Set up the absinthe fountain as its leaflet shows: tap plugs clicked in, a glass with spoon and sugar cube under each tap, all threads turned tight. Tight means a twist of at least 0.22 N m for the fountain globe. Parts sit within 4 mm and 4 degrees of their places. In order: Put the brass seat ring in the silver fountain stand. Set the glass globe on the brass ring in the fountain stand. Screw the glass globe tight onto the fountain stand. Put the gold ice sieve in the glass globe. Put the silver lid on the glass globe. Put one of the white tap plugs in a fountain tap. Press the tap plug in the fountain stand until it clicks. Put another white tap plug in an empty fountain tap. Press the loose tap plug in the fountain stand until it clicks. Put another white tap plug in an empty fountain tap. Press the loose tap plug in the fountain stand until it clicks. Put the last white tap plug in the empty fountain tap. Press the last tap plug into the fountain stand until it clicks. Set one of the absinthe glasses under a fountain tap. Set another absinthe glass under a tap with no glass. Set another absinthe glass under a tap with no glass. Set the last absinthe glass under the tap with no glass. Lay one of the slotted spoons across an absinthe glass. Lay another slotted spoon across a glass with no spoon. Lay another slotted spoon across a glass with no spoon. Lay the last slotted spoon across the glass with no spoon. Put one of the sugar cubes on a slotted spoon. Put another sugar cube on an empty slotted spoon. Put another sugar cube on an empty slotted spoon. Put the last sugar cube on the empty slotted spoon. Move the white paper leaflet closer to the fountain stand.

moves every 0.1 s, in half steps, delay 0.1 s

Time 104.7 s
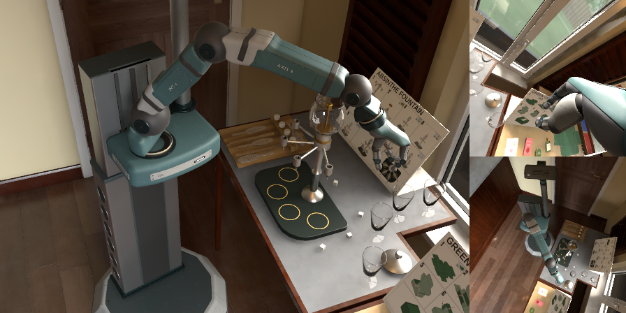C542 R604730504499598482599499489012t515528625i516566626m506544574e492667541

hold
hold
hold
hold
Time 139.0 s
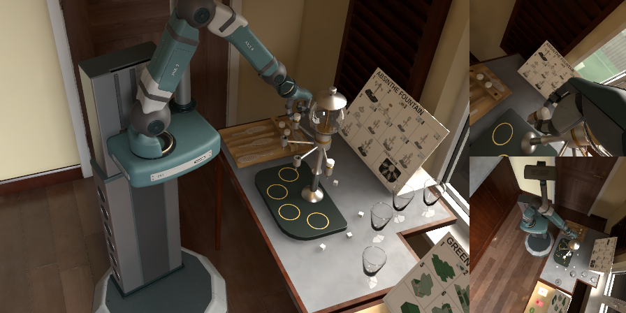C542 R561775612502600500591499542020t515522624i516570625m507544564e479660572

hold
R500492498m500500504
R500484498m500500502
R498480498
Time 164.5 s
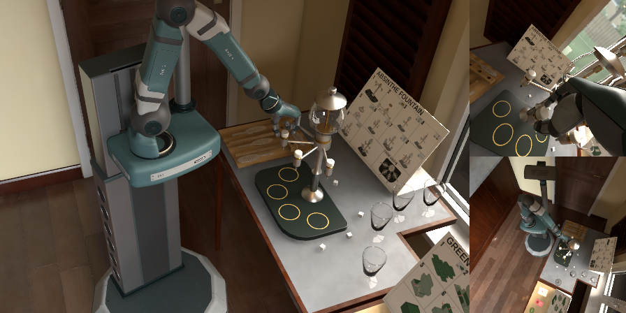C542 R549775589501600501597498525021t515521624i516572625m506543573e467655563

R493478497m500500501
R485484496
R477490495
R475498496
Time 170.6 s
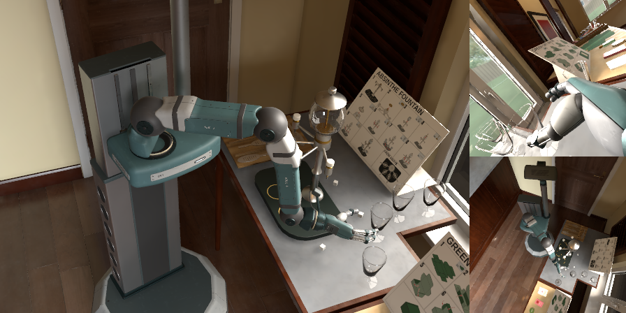C542 R613822536587518545546500411084t515497624i524596625m506596625e530731542

hold
R507502505500498500500
R518504511
R533508519500496500500
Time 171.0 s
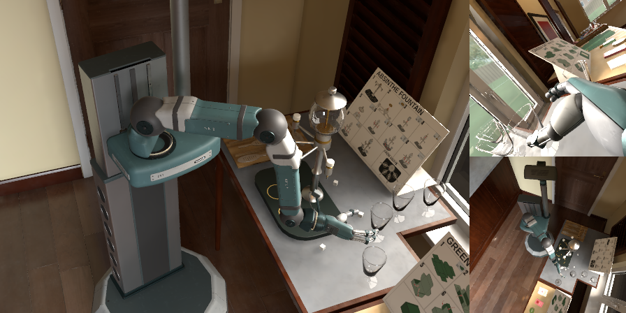C542 R614823537587517545546500411084t515497624i524596625m506596625e530732542

R544508526500494500500
R542508524
R533506517500496502500
R524504513
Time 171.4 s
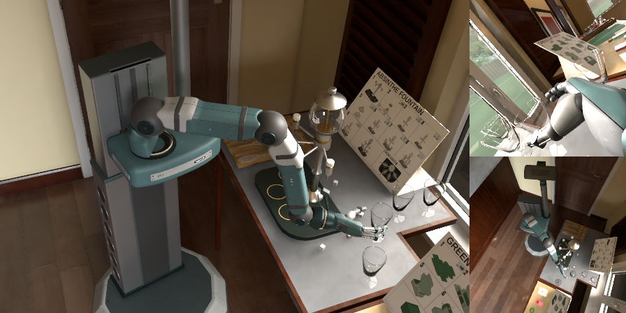C542 R622824542586517549549500413084t515497624i524596625m506596625e531736546

R518502509500498500500
R513502508
R511502506
R507502503500500500500
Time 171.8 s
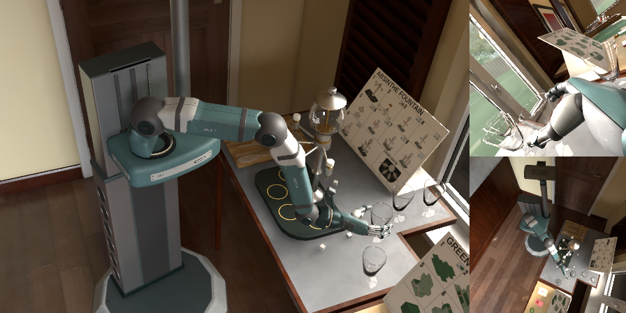C542 R626825544585517550551500414084t515497624i524596625m506596625e531739547

R504500501
R502500502500500500500
hold
hold
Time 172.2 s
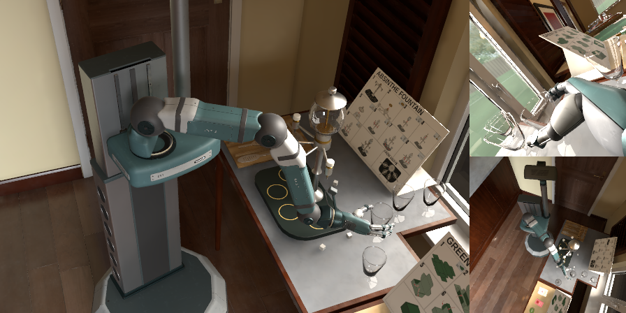C542 R628825545585517551551500414084t515497624i524596625m506596625e531739547

hold
Rt500512500i500487500m500488500
hold
Rt500511500i500487500m500488500
Rt500511500i500487500m500488500
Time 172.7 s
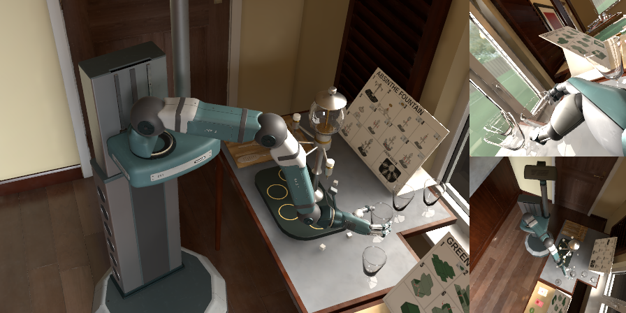C542 R628826545585517551551500414063t515507624i524585625m506586625e531739547

Rt500511500i500501500m500488500
Rt500503500i500499500m500500499
Rt501508500i499496500m500502499
Rt501512499i499492499m500498498
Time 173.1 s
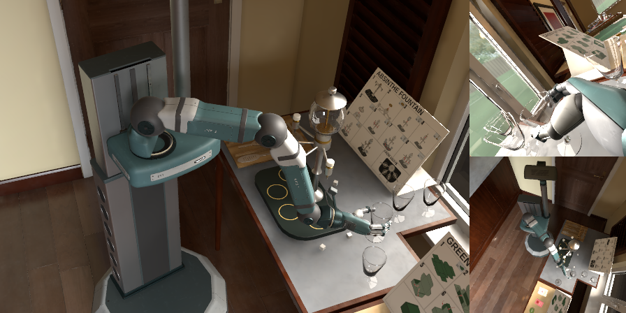C542 R628826545585517550551500414057t515510625i524584625m506580625e531739547

R500490500t501511499
R500476498t501513498i500490499m500494499
R495466491t501513499
R487466482500504500500t502513499
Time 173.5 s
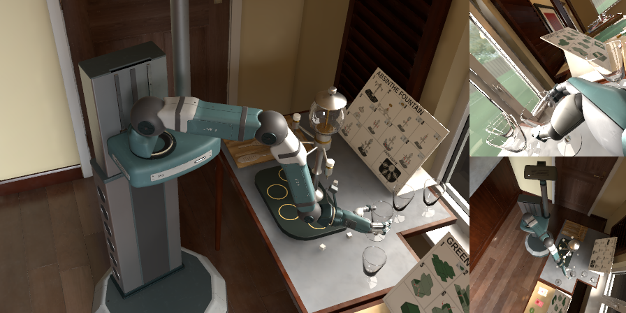C542 R628822545585517550551500414055t514511624i524583625m506580625e531737547

R478470475500504500500
R468476475500504500500
R458480478500504500500
R450484487500504500500
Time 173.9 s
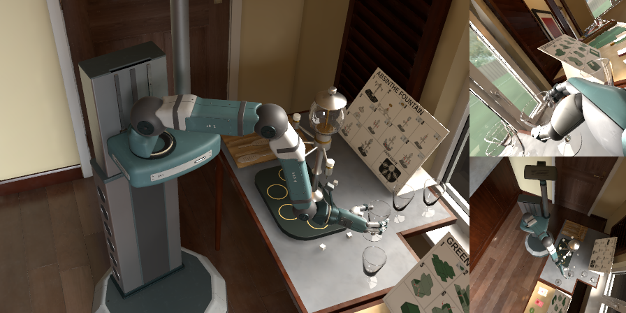C542 R622817539586518547548500412055t514511624i524582625m506579625e531729545

R442488503
R430494519500498498500
R416498535500496498500
R404500549500494500500
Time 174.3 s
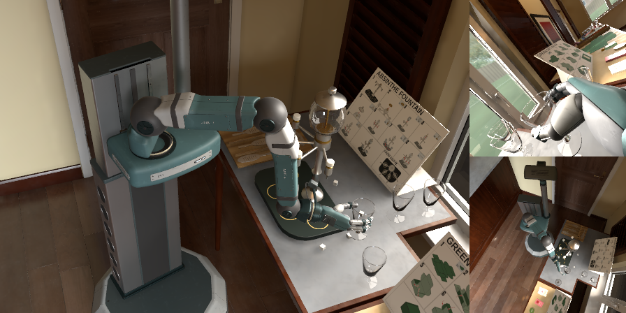C542 R608815540587518547547500412055t514511624i524582625m506579625e530723544

R403504557500492500500
R412506558502492498500
R425508552502492498500
R443508541500492500500t504513499m500496500
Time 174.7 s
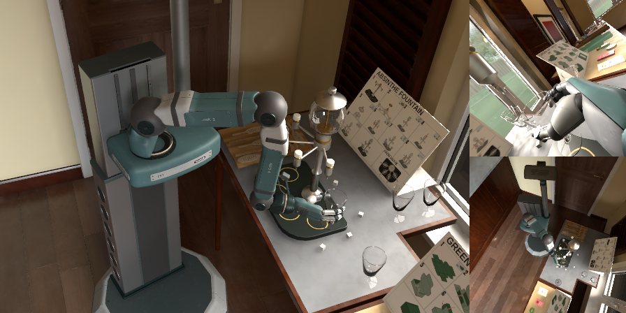C542 R587816551584517551552500415055t514511624i524582625m506579625e530721548

R464504528
R484502515
hold
hold
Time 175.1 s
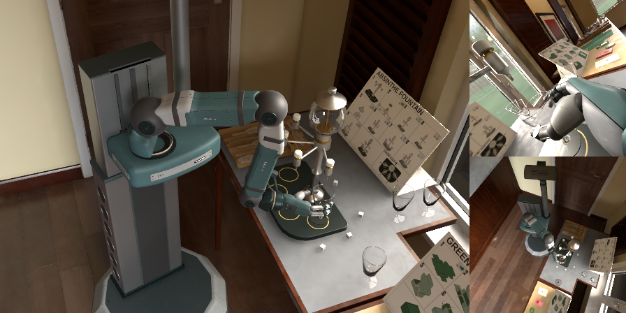C542 R580817555583518553554500416055t516510624i524582625m506579625e530722550

hold
hold
R500504500
R500508498498500502500
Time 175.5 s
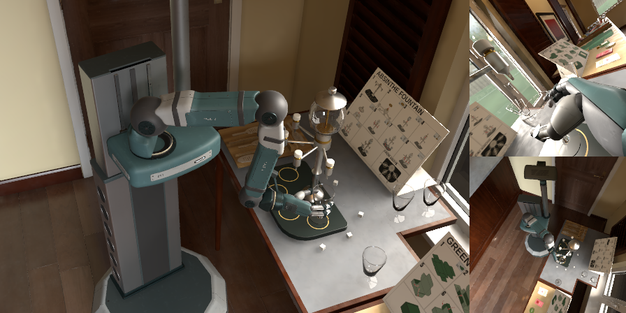C542 R581817556583518554554500416055t516510624i524582625m506579625e530722551

R500510498
R500512498498500502500t501514499
R500512500
R500508500
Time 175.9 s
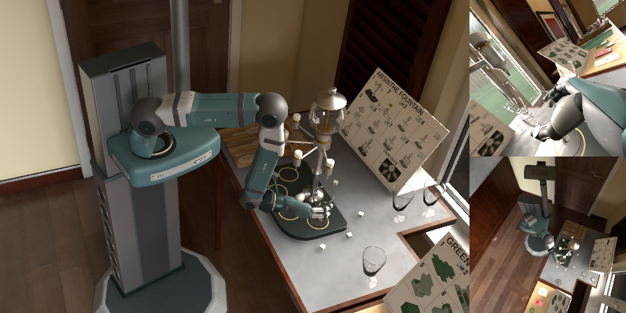C542 R581819555582520553554500416055t516510624i524582625m506579625e531724550

R498506500
hold
R500502500
hold
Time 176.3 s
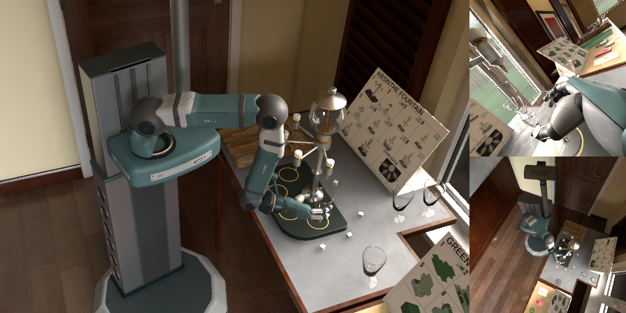C542 R581821555582520553554500416055t515511624i524582625m506579625e531725550

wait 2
Rt501507500i499495500m500498500
Rt500499500i500499500m500499500
Rt500498500i500502500m500502500
Rt500496500i500504500m500504500
Rt500491500i500511500m500514500
Rt500490500m500513500
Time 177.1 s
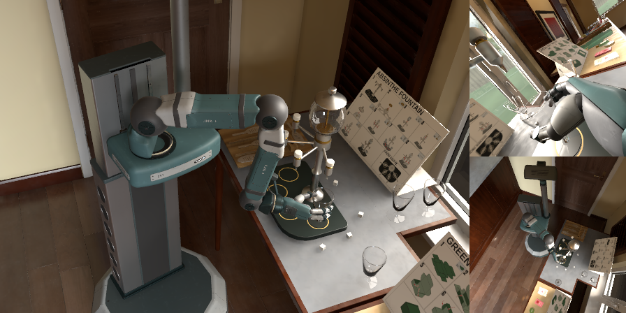C542 R581821555582520553554500416062t516507624i524586625m507582625e531726550

Rt499494500
hold
R491498493500502500500
R473494484500504500500
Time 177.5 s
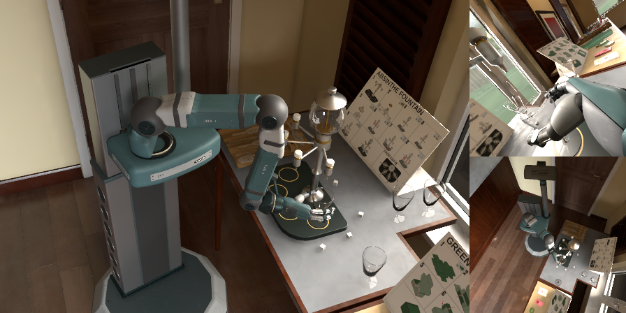C542 R580821555582520553554500416080t515499624i524594625m507594625e531726550

R458490474500506500500
R445488468500508500500
R449490467500510500500
R465490469500508502500
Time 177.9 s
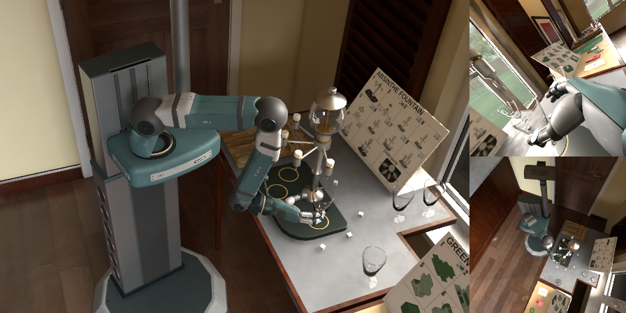C542 R571819549585520549550500413080t515499625i524594625m507594625e530725546

R483490466497508505500
R500488460495508509500
R520484446492510515500
R542482431489510522500
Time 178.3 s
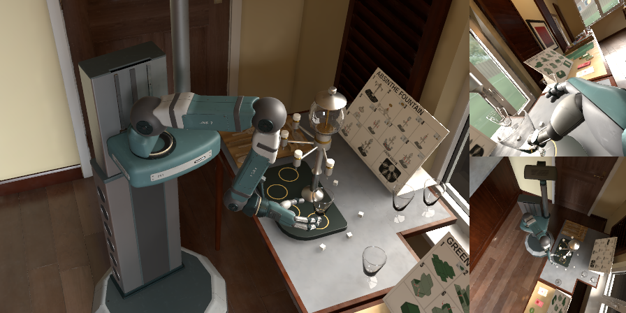C542 R569816541587526542544500410080t515499625i524594625m507594625e529721541

R562478418486508528500
R579476409485506535500
R586474402482502539500
R588474398478498544500
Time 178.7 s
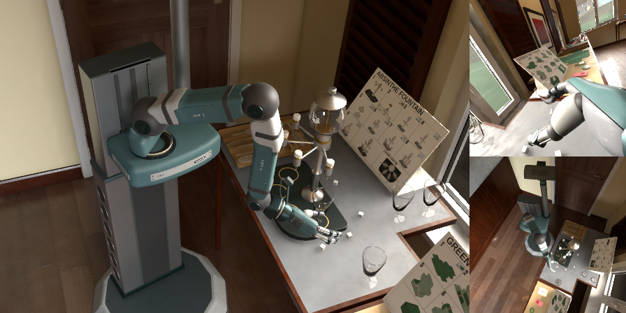C542 R584813523581548534539499408080t515499625i524594625m507594625e522704534

R582478399475490548500
R572484404475484550500
R560488416479482546500
R549494436485484537500
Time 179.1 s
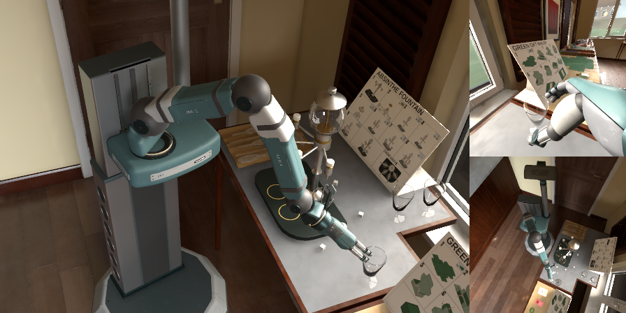C542 R601810503556578528548497412080t515499625i524594625m507594625e515695529

R530498459493490523500
R511500480
hold
hold
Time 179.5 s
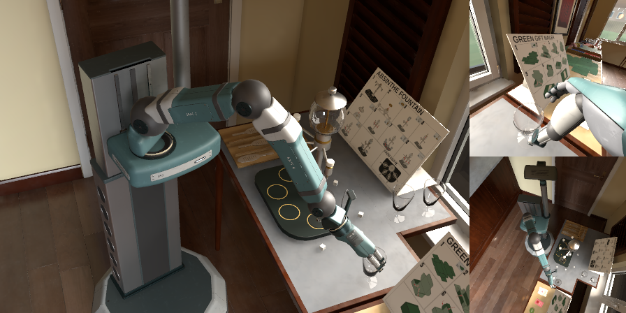C542 R607810496542587527553501415080t515499625i524594625m507594625e515697527

hold
hold
R505508503500498500500t500498500i500502500m500502500
R509520507
R518536509500496500500
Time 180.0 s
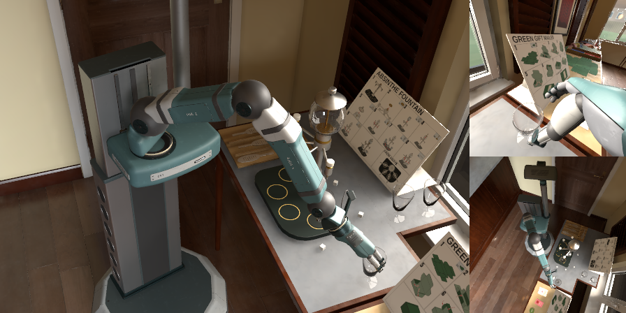C542 R607810496542587527554500416080t515499624i524595625m507594625e516698527

R522546515500496500500
R520542515500496500500
R516534510
R511524506500498498500
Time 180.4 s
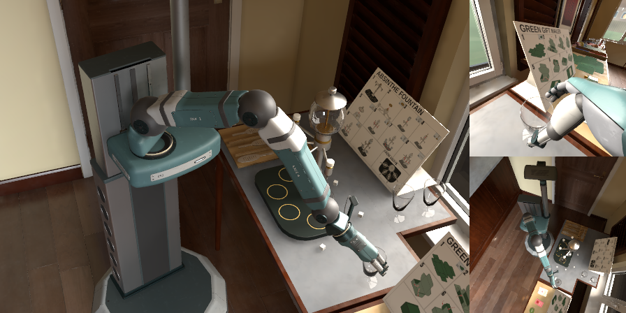C542 R611819499541587528556501417083t515497624i524596625m507596625e520706527

R509518507
R507514505
R505510503
R504508501
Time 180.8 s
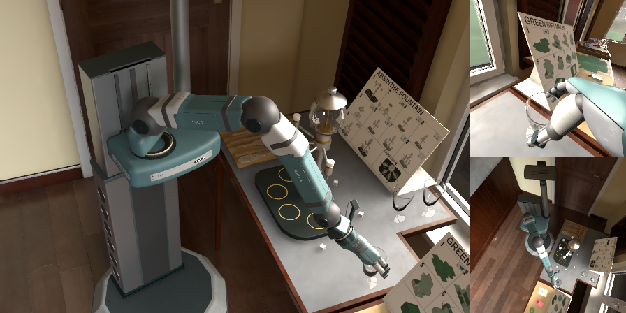C542 R613824500541587529557500418083t515497624i524596625m507596625e522711527

R502506502500498500500
hold
R500500500500500500500
R500500500
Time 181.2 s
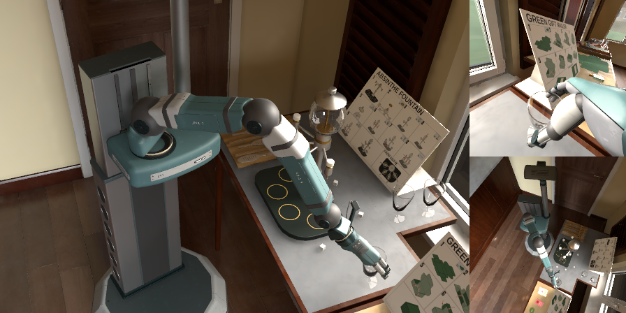C542 R614825500541587529557500418083t515497624i524596625m507596625e522712527

hold
Rt500505500i500493500m500494500
Rt500512500i500487500m500488500
Ri500487500m500488500
Rt500511500i500487500m500488500
Rt500510500i500488500m500488500
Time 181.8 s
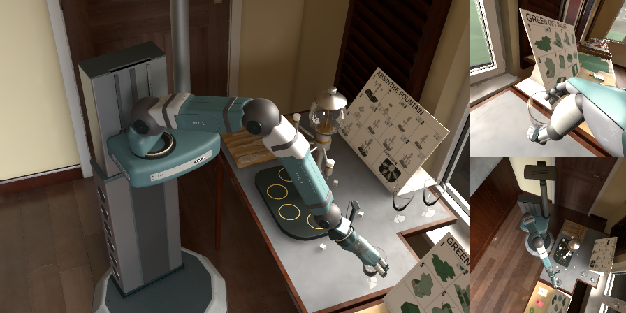C542 R614825500541587529557500418063t515507625i524585625m507586625e522712527

Rt500499500i500499500m500493500
Rt501504500i499499500m500501500
Rt501510500i499497500m500500499
R500496500t501515499i499495499m500498498
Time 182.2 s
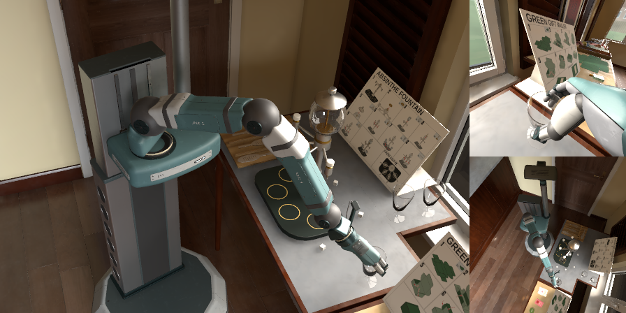C542 R614825500541587529557500418057t515509625i524581626m507580626e522712527

R500482500t501512499i499494499m500496498
R496468503t501513499i499491499m500493499
R489460508i499490499
R480458517500498500500
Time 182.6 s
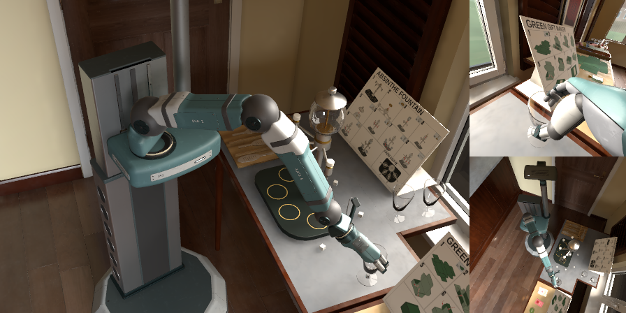C542 R613821501541587529557500418054t515512624i524582625m507581625e521709528

R464460532500496500500
R446462547500496500500
R427466564500494500500
R413470578500492502500
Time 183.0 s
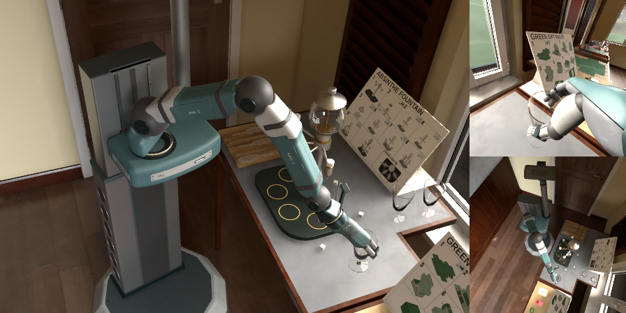C542 R604812508541586529559499419054t515511624i524581625m507580625e517697531

R408478585500490502500
R404486587500490500500
R405492591502488500500
R405498591502488502500
